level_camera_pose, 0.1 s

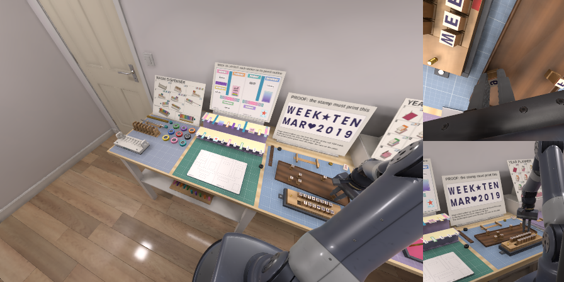R 585 661 274, 0 100 0, -28 0 96, 15. Base. Camera 686, 0 72 69, 100 0 0
R646665318500600500472500596015 B500500500

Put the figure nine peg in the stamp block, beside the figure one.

R646665318500600500472500596000
